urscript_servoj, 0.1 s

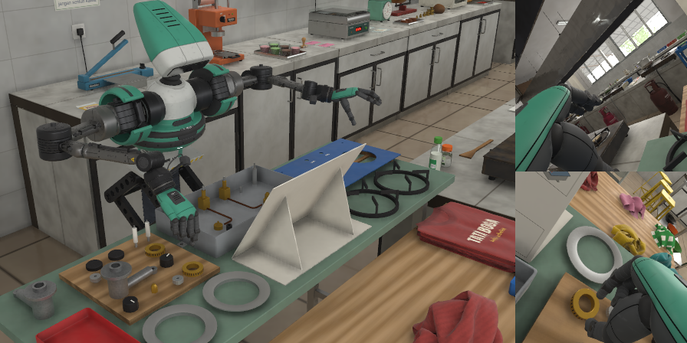R joints 117 80 -106 99 79 -55 25, 568 -411 103, 0 1 -100, 100 -2 0, 16, tips 15 25 125, 15 68 125, 6 44 74, -10 40 66, -21 39 60. L joints 121 101 -107 122 12 -49 78, 556 495 223, 64 30 -71, -64 -30 -71, 96, tips 15 12 123, 21 -106 124, 4 -106 125, -13 -107 122, -28 -104 102. Torso joints 190. Base. Camera 1584 -1305 872, -60 70 -40, 76 65 0
servoj([2.0467, 1.3930, -1.8438, 1.7299, 1.3736, -0.9671, 0.4331]) # right
rq_move(211) # right
set_thumb([0.015, 0.025, 0.125]) # right
set_index([0.015, 0.068, 0.125]) # right
set_middle([0.006, 0.044, 0.074]) # right
set_ring([-0.010, 0.040, 0.066]) # right
set_little([-0.021, 0.039, 0.060]) # right
servoj([2.1140, 1.7563, -1.8757, 2.1315, 0.2116, -0.8484, 1.3613]) # left
rq_move(0) # left
set_thumb([0.015, 0.012, 0.123]) # left
set_index([0.021, -0.106, 0.124]) # left
set_middle([0.004, -0.106, 0.125]) # left
set_ring([-0.013, -0.107, 0.122]) # left
set_little([-0.028, -0.104, 0.102]) # left
set_torso([0.190])
set_base([0.000, 0.000, 0.0000])

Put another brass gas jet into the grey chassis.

servoj([2.0079, 1.3851, -1.8126, 1.5370, 1.5212, -0.9322, 0.1568]) # right
rq_move(213) # right
set_thumb([0.015, 0.024, 0.125]) # right
set_index([0.015, 0.069, 0.126]) # right
set_middle([0.006, 0.043, 0.074]) # right
set_ring([-0.010, 0.041, 0.065]) # right
